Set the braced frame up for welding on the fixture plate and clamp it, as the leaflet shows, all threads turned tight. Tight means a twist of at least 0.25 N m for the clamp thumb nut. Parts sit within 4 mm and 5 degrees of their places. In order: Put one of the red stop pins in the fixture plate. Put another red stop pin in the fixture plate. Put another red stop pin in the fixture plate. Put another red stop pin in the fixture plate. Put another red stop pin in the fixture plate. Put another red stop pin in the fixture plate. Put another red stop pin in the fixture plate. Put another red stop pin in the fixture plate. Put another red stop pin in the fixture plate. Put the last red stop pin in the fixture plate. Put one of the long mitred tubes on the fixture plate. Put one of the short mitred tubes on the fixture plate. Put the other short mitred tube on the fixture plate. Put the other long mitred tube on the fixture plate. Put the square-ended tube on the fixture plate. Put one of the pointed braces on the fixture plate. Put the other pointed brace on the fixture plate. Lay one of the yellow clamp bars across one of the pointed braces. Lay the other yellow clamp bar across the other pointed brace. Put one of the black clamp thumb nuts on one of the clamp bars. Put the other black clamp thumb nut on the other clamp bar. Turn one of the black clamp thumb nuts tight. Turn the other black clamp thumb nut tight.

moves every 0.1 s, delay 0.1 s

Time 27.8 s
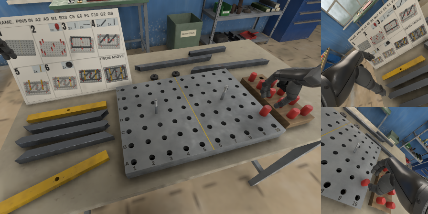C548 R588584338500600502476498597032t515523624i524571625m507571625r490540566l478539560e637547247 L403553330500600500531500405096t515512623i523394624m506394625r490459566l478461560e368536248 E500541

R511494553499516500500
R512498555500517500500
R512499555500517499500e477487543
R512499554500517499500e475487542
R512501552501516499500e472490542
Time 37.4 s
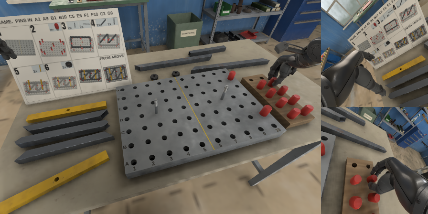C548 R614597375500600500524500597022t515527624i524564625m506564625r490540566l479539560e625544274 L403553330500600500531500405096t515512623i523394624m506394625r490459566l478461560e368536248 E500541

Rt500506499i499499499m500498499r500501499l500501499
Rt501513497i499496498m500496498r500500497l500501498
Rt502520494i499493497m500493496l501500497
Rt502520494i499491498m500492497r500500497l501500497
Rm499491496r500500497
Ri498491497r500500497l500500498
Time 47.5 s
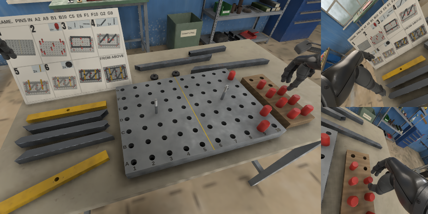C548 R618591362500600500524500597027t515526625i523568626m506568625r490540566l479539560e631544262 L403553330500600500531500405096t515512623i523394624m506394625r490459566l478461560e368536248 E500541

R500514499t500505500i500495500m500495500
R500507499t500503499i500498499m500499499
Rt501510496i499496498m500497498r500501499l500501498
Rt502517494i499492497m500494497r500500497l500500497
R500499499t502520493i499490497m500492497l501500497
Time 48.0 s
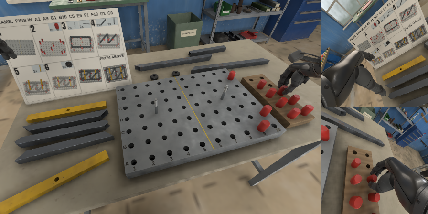C548 R618596362500600500525500597018t515530624i524564625m506564625r490540565l479539559e632546262 L403552330500600500531500405096t515512623i523394624m506394625r490459566l478461560e368536248 E500541

Rr500500497l501500497
Ri498489497m500491497r500500497
Rt502519494r500500497l500500498
Rr500500497l500500498
hold
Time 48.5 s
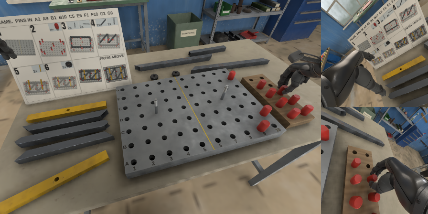C548 R618597362500600500525500597016t515532624i524563625m506563625r491540560l479539555e632546262 L403552330500600500531500405096t515512623i523394624m506394625r490459566l478461560e368536248 E500541

Rr500501497l500501498
R500498499
R500491499
R500483499r499501499l500501499
R499476500
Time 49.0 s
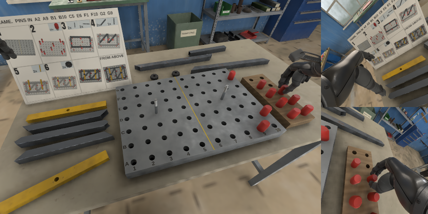C548 R618595362500600500525500597016t515532624i524563625m506563625r491541557l479540552e632545261 L403552330500600500531500405096t515512623i523394624m506394625r490459566l478461560e368536248 E500541

R498473500500499500500
R492465504500498500500r500501499l500501499
R483462507500496500500e493485512
R470464514500492500500e487483518
R460473518500490500500e484483524
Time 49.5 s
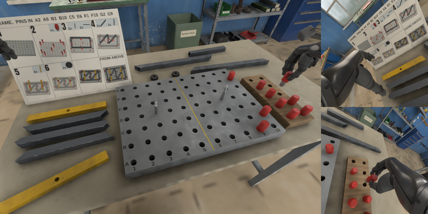C548 R613580365500600500521500598016t515532624i524563625m506563625r490542556l478542551e630542264 L403553330500600500531500405096t515512623i523394624m506394625r490459566l478461560e368536248 E500541

R453483522500488500500
R452488523500488500500
R451494523500488500500
R451497523501488500500
R452499523501488500500
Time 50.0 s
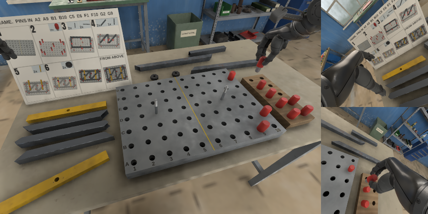C548 R589573376500600499500501600016t515532624i524563625m506563625r490542556l478542551e620536278 L403553330500600500531500405096t515512623i523394624m506394625r490459566l478461560e368536248 E500541

R454501522500488500500e473497527
R456504521500489500500e472497525
R458508520501489500500
R462514517501490500500
R468519514500492501500
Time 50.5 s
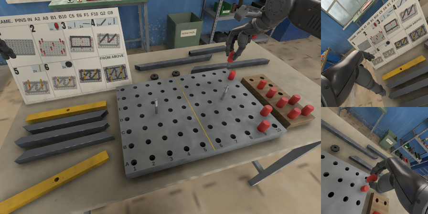C548 R567576387501600500480501598016t515532624i524563625m506563625r490542556l478542551e607535291 L403552330500600500531500405096t515512623i523394624m506394625r490459566l478461560e368536247 E500541

R480522509500495501500
R489521505501497500500
R497513501
hold
hold
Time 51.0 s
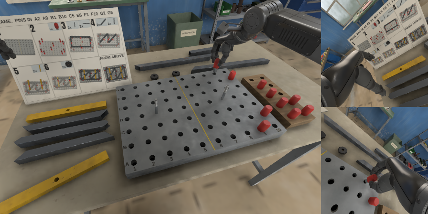C548 R558586390501600500473500596016t515532624i524563625m506563625r490542556l478542551e600540297 L403552329500600500531500405096t515512623i523394624m506394625r490459566l478461560e368536247 E500541

hold
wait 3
R502499499
hold
hold
R500498499
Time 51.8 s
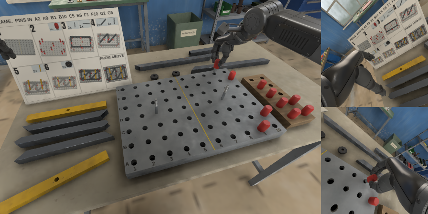C548 R559586390501600500473500596016t515532624i524563625m506563625r490542556l478542551e601540297 L403552330500600500531500405096t515512623i523394624m506394625r490459566l478461560e368536247 E500541

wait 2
R500501498501500501500
R500503497
R501506498501499501500
R501506499
R501508499
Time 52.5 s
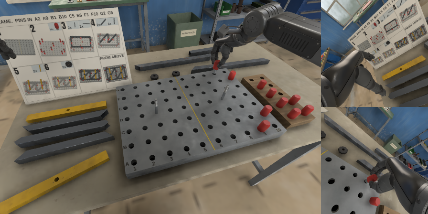C548 R559587390500600501473499596016t515532624i524563625m506563625r490542556l478542551e601541296 L403552330500600500531500405096t515512623i523394624m506394625r490459566l478461560e368536247 E500541

R501508499
R501511498
R501513498e500504501
R501509499e500500499
Re499499500
